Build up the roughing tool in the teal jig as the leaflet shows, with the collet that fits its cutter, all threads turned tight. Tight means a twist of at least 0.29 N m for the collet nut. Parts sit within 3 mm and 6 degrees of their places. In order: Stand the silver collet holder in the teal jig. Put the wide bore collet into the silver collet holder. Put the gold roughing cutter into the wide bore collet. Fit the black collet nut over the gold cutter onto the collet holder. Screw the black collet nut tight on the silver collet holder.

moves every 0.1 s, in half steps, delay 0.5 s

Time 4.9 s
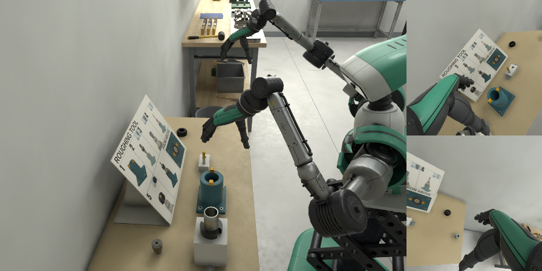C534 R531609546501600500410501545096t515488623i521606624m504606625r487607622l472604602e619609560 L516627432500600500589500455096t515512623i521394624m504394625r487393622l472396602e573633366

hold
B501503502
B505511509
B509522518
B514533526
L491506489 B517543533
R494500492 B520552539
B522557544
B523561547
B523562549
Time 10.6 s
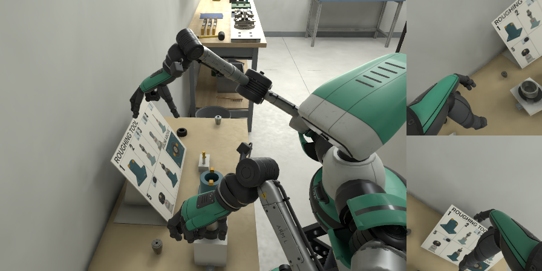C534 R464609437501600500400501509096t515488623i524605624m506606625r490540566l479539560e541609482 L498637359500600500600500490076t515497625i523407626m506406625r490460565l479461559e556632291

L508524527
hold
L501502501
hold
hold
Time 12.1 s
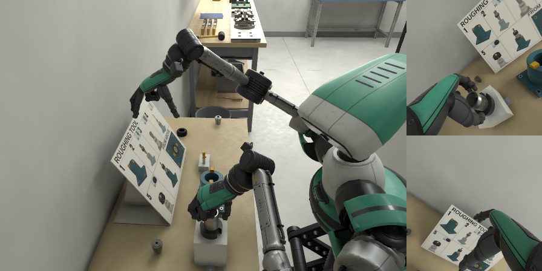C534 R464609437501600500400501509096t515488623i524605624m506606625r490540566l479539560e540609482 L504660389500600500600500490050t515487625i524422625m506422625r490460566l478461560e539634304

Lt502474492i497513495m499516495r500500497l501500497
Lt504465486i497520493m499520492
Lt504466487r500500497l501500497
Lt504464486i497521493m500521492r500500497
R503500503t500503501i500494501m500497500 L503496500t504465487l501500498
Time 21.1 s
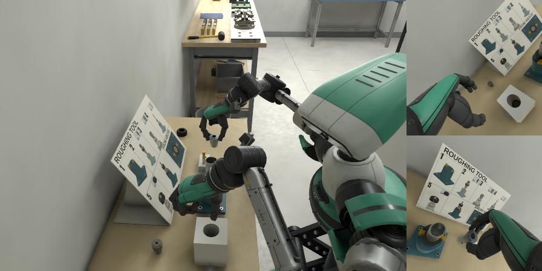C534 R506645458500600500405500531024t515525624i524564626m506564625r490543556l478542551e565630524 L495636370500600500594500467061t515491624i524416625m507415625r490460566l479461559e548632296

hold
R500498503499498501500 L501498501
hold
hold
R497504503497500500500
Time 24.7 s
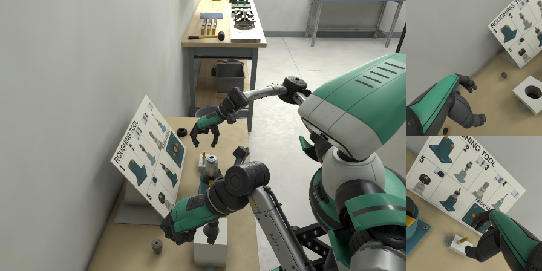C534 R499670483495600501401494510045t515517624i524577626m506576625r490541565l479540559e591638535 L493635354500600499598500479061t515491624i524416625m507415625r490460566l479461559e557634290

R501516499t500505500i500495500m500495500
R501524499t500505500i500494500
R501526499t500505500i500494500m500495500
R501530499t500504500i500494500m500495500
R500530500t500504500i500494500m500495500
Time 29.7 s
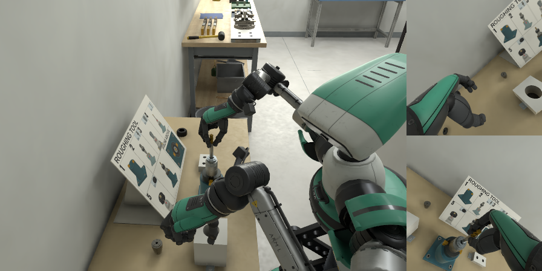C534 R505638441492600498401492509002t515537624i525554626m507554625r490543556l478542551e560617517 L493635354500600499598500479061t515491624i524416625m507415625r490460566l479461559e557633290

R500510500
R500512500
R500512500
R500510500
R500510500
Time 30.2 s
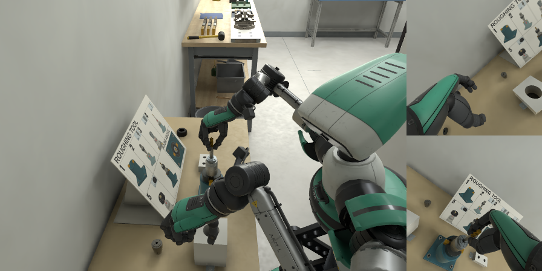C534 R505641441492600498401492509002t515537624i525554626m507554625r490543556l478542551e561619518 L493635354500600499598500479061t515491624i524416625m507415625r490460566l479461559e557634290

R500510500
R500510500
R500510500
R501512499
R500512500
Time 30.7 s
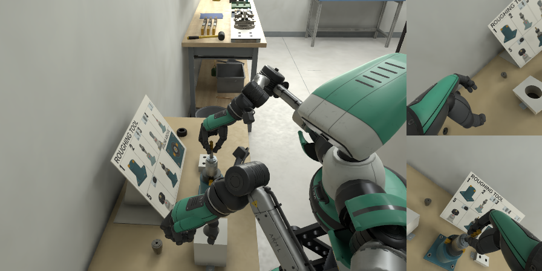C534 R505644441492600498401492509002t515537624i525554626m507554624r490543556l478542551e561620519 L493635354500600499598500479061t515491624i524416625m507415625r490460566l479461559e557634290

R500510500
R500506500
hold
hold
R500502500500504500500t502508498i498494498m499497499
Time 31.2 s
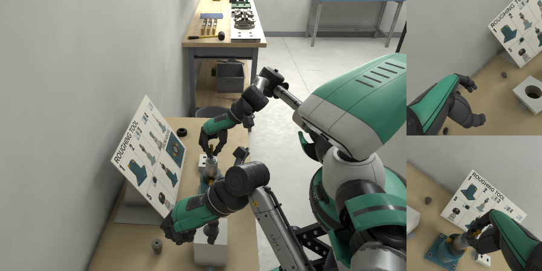C534 R505647441492600498401492509002t515537624i525554626m507554624r490543556l478542551e561621519 L493635354500600499598500479061t515491624i524416625m507415625r490460566l479461559e557633290

R500500500500506500500t500501500i500499500m500499500
R500486500t500499500i500501500m500501500
R500468500t500499500i500501500m501502500
R501444501t500498499i499502499m500503499
R502432507500502500500t500498500i500502500m500503500
R493452543500504500500t501493500i499510499m500508500r500498502l500499502e524490515
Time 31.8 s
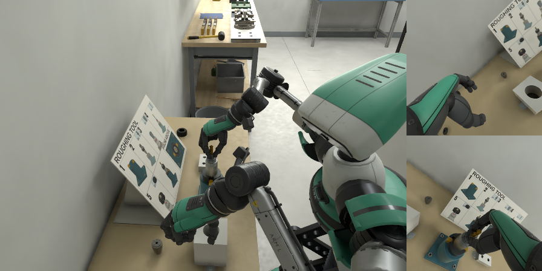C534 R505648441492600498401492510002t515537624i525554626m506554624r490543556l478542551e560622519 L493635354500600499598500479061t515491624i524416625m507415625r490460566l479461559e557633290

R484486581500506497500t500488500i500515500m500512501r500499504l501498503e542516537
R478520604500508497500t500484500i499517499m500516501r501497505l501498505e554534548
R476540607500510497500t500483500i500517500m500517501r500499506
R477548602501510499500t500482500i500517500m500518500r500500504
R477550600501508499500t500488500m500513500r500501503l500500502
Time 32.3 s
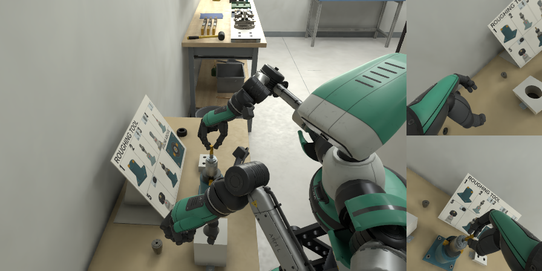C534 R505638442492600498401492512008t515533624i524556626m507557624r490543556l478542551e560618517 L493635354500600499598500479061t515491624i524416625m507415625r490460566l479461559e557633290

R477550600501508499500t500494500r500500502
R476552601501510499500r500500502l500500502
R474552600501510499500
R471552600501508499500r500500501l500500502
R470550598501508499500
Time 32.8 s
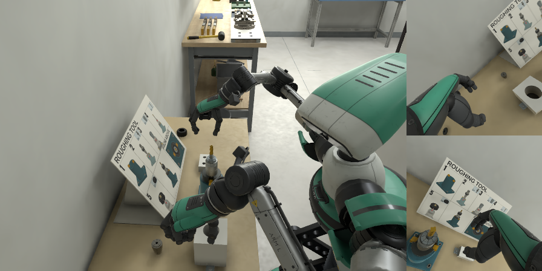C534 R499643466494600498402494519054t515512624i524581626m507580626r490540563l479539556e573626528 L493635354500600499598500479061t515491624i524416625m507415625r490460566l479461559e557633290

R467548598501510499500
R466548597501510499500l501500500
R464548598501508499500
R463548597500508497500
R458546596499508499500e490500499
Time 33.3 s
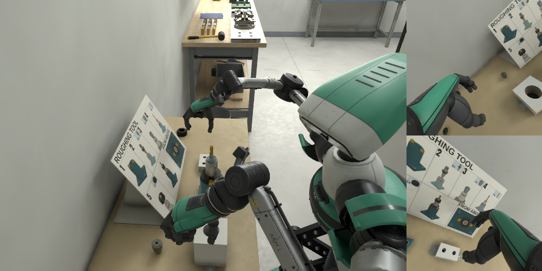C534 R493657493496600499404496527066t515506624i524587626m507587626r490541565l478539559e586635534 L493635354500600500598500479061t515491624i524416625m507415625r490460566l479461559e557633290

R457546594500508500500
R458546593501510501500
R460552589501510499500
R461548579501508499500
R472542556500506500500
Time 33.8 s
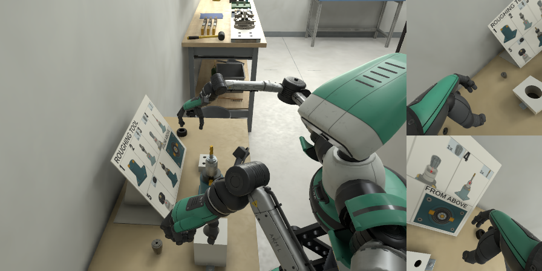C534 R484670519498600500406499534066t515506624i524587626m507587626r490541566l479539559e589639535 L493635354500600500598500479061t515491624i524416625m507415625r490460566l479461559e557633290

R482532533501504501500
R492516514
R497504503
hold
hold
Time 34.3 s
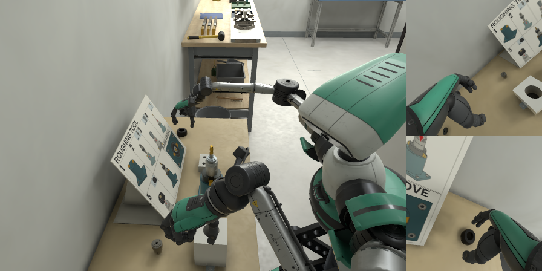C534 R474683543500600500409501541066t515506624i524587626m507587626r490541566l479539559e582640533 L493635354500600499598500479061t515491624i524416625m507415625r490460566l479461559e557633290

hold
R500500500
R501506499t500505500i500497500m500495500
R501518496
R501528496i500496500m500495500
R501534499t500504500i500496500m500495500
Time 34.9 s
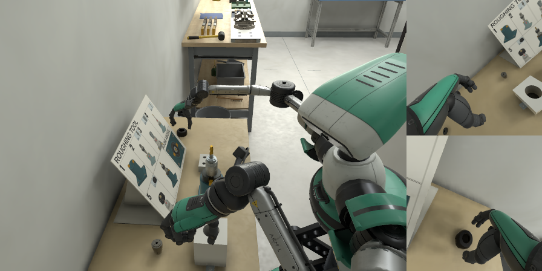C534 R472688548500600500410500543066t515506624i524587626m507587626r490541566l479539559e579641532 L493635354500600499598500479061t515491624i524416625m507415625r490460566l479461559e557633290

R500530500t500504500i500496500m500495500
R500522500t500504500i500496500m500494500
R501512499t500504500i500495500m500494500
R501504499t500504500i500494500m500494500
R500500500t500504500i500494500m500499500
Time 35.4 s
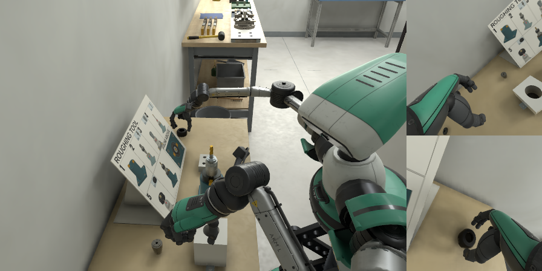C534 R472692547500600500410500543057t515510624i524583626m507582626r490541566l479539559e579641532 L493635354500600499598500479061t515491624i524416625m507415625r490460566l479461559e557633290

Rt500499500i500494500
Rt500504500i499498500m500497499
Rt500509499i499496499m499494498r500500498l500500498
Rt501515498i499495499m499492498r500500497
Rt501515498i499494499l501500497
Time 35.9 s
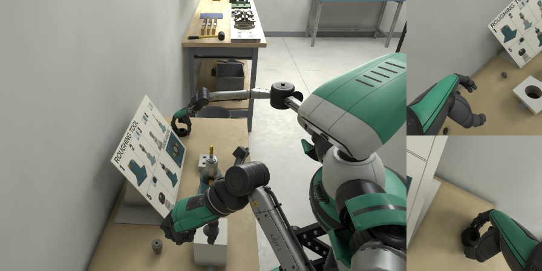C534 R472696547500600500410500543046t515515625i524576626m507575626r490541566l479539559e580643532 L493635354500600499598500479061t515491624i524416625m507415625r490460566l479461559e557633290

Rt501515498i499493499r500500497
Rr500500497l501500498
Rl500500498
Rr500500497l500500498
hold
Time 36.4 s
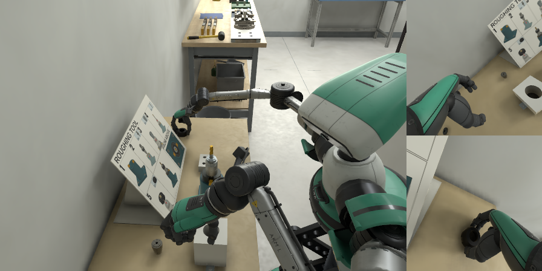C534 R472697547500600500410500543044t515515625i524574626m506573625r490540564l479539558e579643532 L493635354500600499598500479061t515491624i524416625m507415625r490460566l479461559e557633290

R499500501r500501497l500501498
hold
R500500500
R500496500r499501498l500501498
R501480501
R504460496
R514438474500490500500r500502499
R524428448500480500500
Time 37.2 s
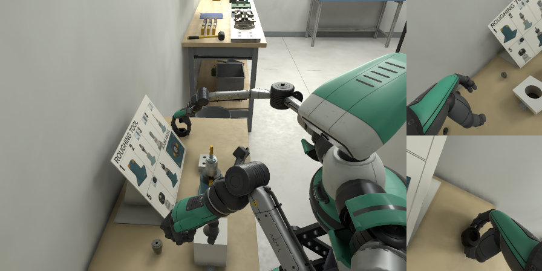C534 R472697548500600500410500543043t515515625i524574626m506573625r490541558l479540553e579643532 L493635354500600499598500479061t515491624i524416625m507415625r490460566l479461559e557633290

R532428431500476500500
R539436421500474500500
R542442416499474499500
R543446411499474499500
R543450408499474499500
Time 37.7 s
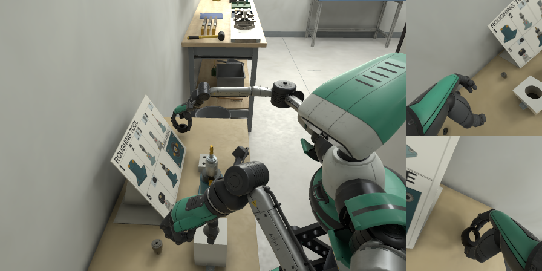C534 R474687544500600500408500539043t515516625i524574626m506573625r490543556l478541551e581641533 L493635354500600499598500479061t515491624i524416625m507415625r490460566l479461559e557633290

R543450408500474500500
R542450410500474500500
R540450408499474499500
R539452407500474497500e493486499
R537452406500474497500t500515498e486484498
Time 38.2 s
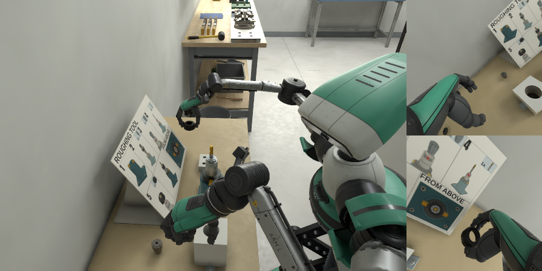C534 R483672523499600500401499517043t515516625i524574626m506573625r490543556l478541551e589639535 L493635354500600499598500479061t515491624i524416625m507415625r490460566l479461559e557633290

R533450404499474499500e479482496
R530450404499474499500e473482494
R527448405499474499500e464478491
R526448406499474499500e461476485
R522448405500474500500e453472480
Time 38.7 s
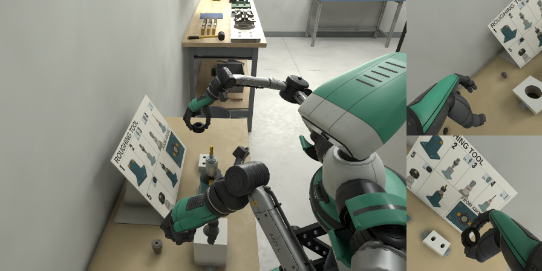C534 R494659499499600501400499494043t515516625i524574626m506573625r490543556l478541551e592637535 L493635354500600499598500479061t515491624i524416625m507415625r490460566l479461559e557633290

R519446405500474500500e448466476
R515446403499474499500
R513448405499474499500
R512458406500476500500
R512468412500478500500
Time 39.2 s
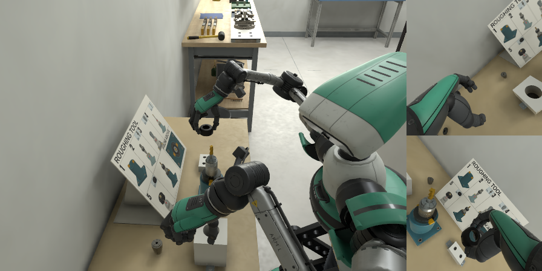C534 R501646474500600500404500471043t514516625i524574626m506574625r490543556l478541551e584632533 L493635354500600499598500479061t515491624i524416625m507415625r490460566l479461559e557633290

R508488433499482501500
R505506457499488501500
R502508483
R501502496
hold
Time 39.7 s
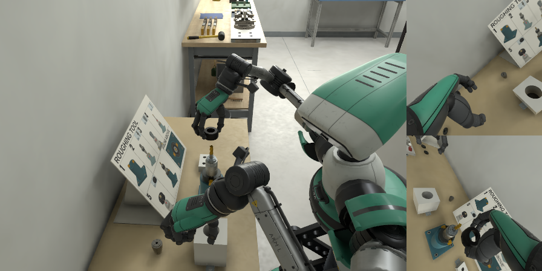C534 R504634449500600501414500450043t514516625i524574626m506574625r490543556l478541551e569623525 L493635354500600499598500479061t515491624i524416625m507415625r490460566l479461559e557633290

hold
R499516499499500499500
R497534497497500497500e506506506
R496550499e506516508
R499554501e509518511
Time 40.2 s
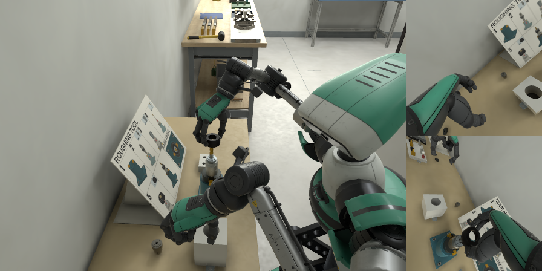C534 R505634441500600500418500443043t514516625i524574626m506574625r490543556l478541551e564621521 L493635354500600499598500479061t515491624i524416625m507415625r490460566l479461559e557633290

R500554500
R501536499
R503530500
R500516500
R500510500
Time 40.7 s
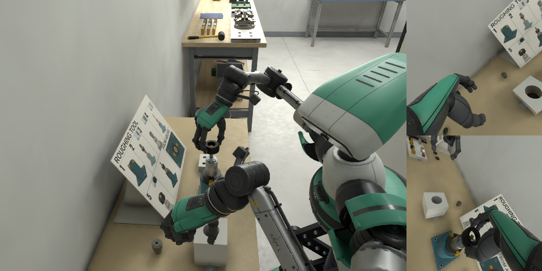C534 R504642441501600499417500443043t514516625i524574626m506574625r490543556l478541551e565623523 L493635354500600499598500479061t515491624i524416625m507415625r490460566l479461559e557633290

R500506500
R500504500
hold
hold
hold
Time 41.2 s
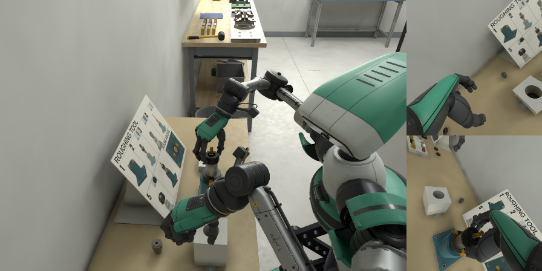C534 R504651441501600499417500444043t514516625i524574626m506574625r490543556l478541551e566627525 L493635354500600499598500479061t515491624i524416625m507415625r490460566l479461559e557633290

R500500500500522500500t502518497i499491498m501492498
R499500501500550500500t502519497m501491498
R500500503500576500500
R500500503499594499500e469460465
R500500503499604499500
R500500503500608500500
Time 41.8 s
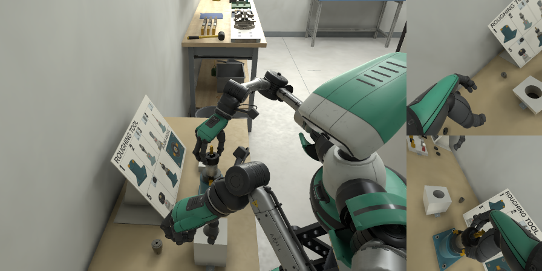C534 R504652441501600499417500444043t514516625i524574626m506574625r490543556l478541551e566628525 L493635354500600499598500479061t515491624i524416625m507415625r490460566l479461559e557633290

R500500503500608500500e461428427
R501500501500606500500e481402416
R503500503500606497500e499390405
R503502503500608497500e510394396
R503502503500608500500e503426401
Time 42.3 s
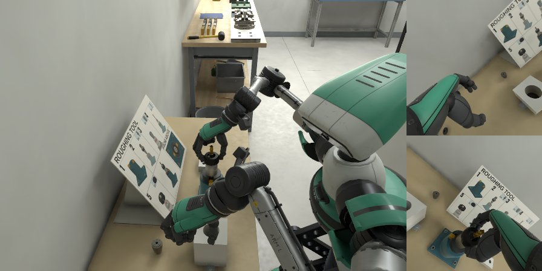C534 R504652441501600498400501509043t514516625i524574625m507573626r490543556l478541551e560620518 L493635354500600499598500479061t515491624i524416625m507415625r490460566l479461559e557634290

R504500504500606500500e498454410
R504502504499606499500e488478425
R506502503499606499500
R506502503499606499500e475510460
R506502503499606499500e481510468
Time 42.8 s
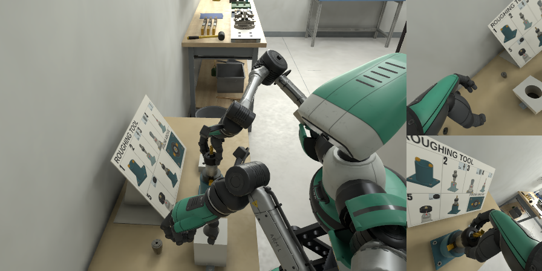C534 R504652442499600498452501588043t514515625i524573625m507573625r490543556l478541551e556596496 L493635354500600499598500479061t515491624i524416625m507415625r490460566l479461559e557633290

R506502500499606499500t503520496m499494498e488508478
R506502500499606499500
R504502498497606500500e484526529
R506502500497606500500
R506502500496606499500e501516557
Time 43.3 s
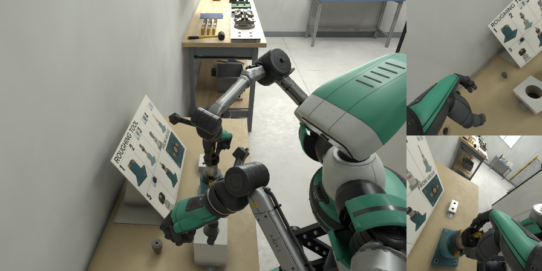C534 R505651442498600500546501589043t514514625i524573625m507572625r490543556l478541551e552591478 L493635354500600500598500479061t515491624i524416625m507415625r490460566l479461559e557633290

R504502498496600499500e509516566
R503500500497564500500
R504500501497524500500
hold
hold
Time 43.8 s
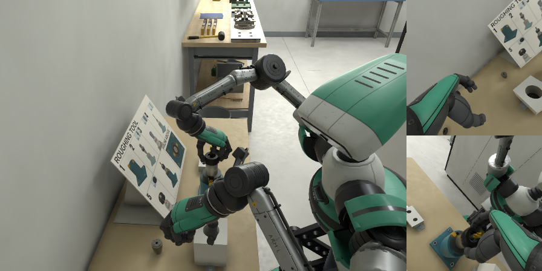C534 R506652441499600502599501512043t514514624i524572625m506571625r490543556l478541551e549595479 L493635354500600500598500479061t515491624i524416625m507415625r490460566l479461559e557634290

R503498500500500500500
Rt505521497i499494499
hold
hold
R504500501497488500500t504518498i499494499m500495499
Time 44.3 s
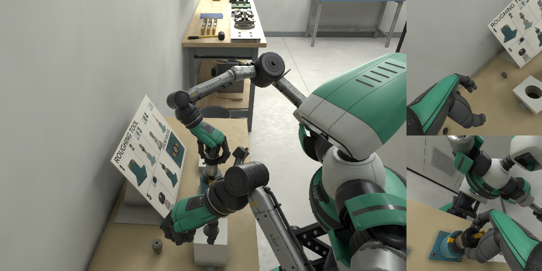C534 R506652441500600502594501465043t513514624i524572625m506572625r490543556l478541551e551597488 L493635354500600499598500479061t515491624i524416625m507415625r490460566l479461559e557633290

R506502500497474500500t501507500i500498500m500498500
R506504503499442501500t499500500i501500500m500501500
R504504507500410500500t499499500i500501500e484504465
R502502504500392500500t499500500i500503500m500502500e496482446
R500500500500388500500t499500500i500503500m500503500e514464442
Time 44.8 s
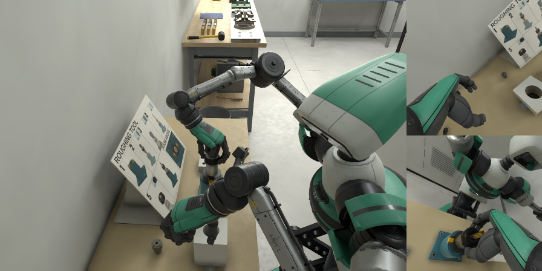C534 R505651441500600503593501464043t514514624i523572625m506572625r490543556l478541551e551597487 L493635354500600500598500479061t515491624i524416625m507415625r490460566l479461559e557633290

R500500500501388499500t499497500i500505500m500505500e520466458
R500500500501388499500t500496499i500507500m500508500r500499502l501498503
R499500501501386499500t500497499i500506500r500498506l500498505
R496500502500388500500t501501500i500504500r500498504l500499504e523484525
R497500500500390500500t501503500r500498506l500500502
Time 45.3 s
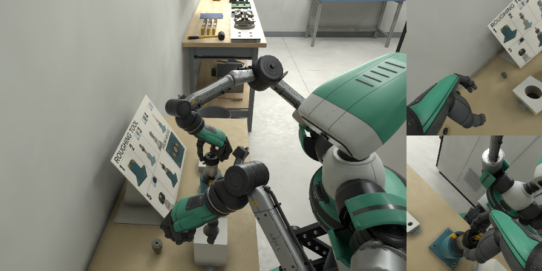C534 R506652442499600501598501521048t515511625i524574625m506573625r490543556l478541551e548596480 L493635354500600499598500479061t515491624i524416625m507415625r490460566l479461559e557633290

R497500497501390499500m501501500r500499505l501500502e531488549
R498500496503388500500t500502500
R500498497501390501500r500500502l500500502
R500498497500390500500r500500501l500500502e537514585
R499498499500392500500r500500501e528540598
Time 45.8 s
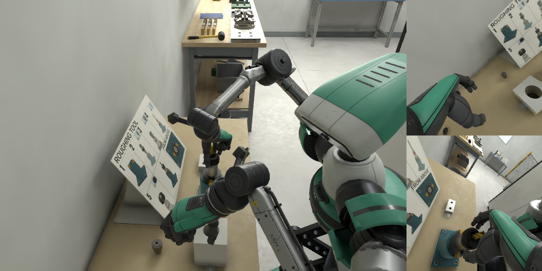C534 R505652442499600500535500594059t514507624i524582625m506582625r490541560l478539555e554590478 L493635354500600499598500479061t515491624i524416625m507415625r490460566l479461559e557633290

R500498500501392501500
R500500500500392503500l501500501
R500498500499392501500
R500500500500392500500
R500500500500392500500e533566561
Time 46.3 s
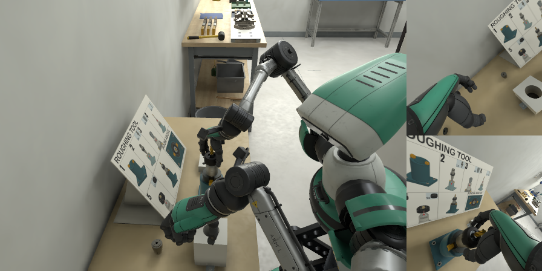C534 R505652442501600500439500579057t515511624i524582625m507583625r490540565l478539558e562590495 L493635354500600500598500479061t515491624i524416625m507415625r490460566l479461559e557633290

R500500500500398500500
R500498500497436500500
R500498500497476500500
hold
hold
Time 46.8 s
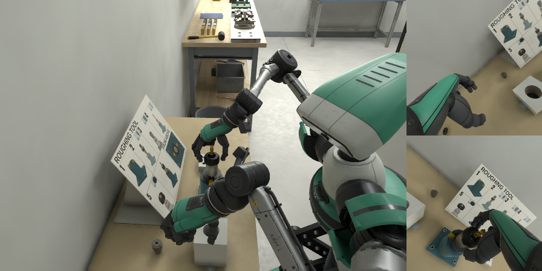C534 R505652441500600501400500493057t515511624i524582625m507583625r490540566l479539559e570607518 L493635354500600500598500479061t515491624i524416625m507415625r490460566l479461559e557633290

hold
hold
hold
R501500501
hold
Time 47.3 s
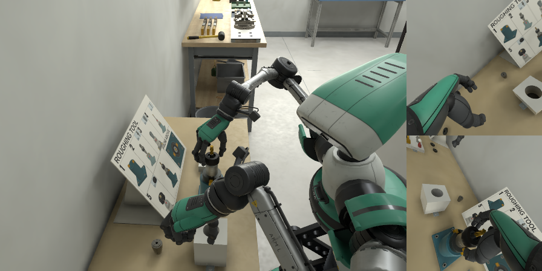C534 R505652441500600500415500447057t515511624i524582625m507583625r490540566l479539559e573614524 L493635354500600499598500479061t515491624i524416625m507415625r490460566l479461559e557634290

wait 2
R500500500500508500500t500506500i500494500m500494500
R500500500500522500500t500512500i500489500m500489500
R501500499500556500500t500512500i500488500m500488500
R500500500499588499500t500507500i500501500m500488500e485446464
R501500501499606499500t502505499i499497499m499498499
R503500500500610500500t503512498i499494499m499496498r500500497l500500498
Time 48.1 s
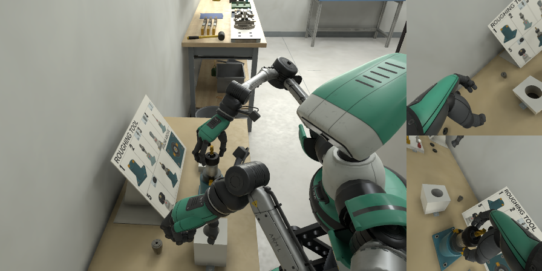C534 R505652441500600500415500447057t515511624i524582625m507583625r490540566l479539559e573615524 L493635354500600499598500479061t515491624i524416625m507415625r490460566l479461559e557634290

R501500499500610500500t503518496i499490498m499494496e460432412
R500500500500606500500t503517497m500493497r500500497l500500497
R500500500501580501500t503518497i499489499m500491498r500500497
R500500500503554500500r500500497l501501498
R499500501500540500500t504519497r500500497l501501498
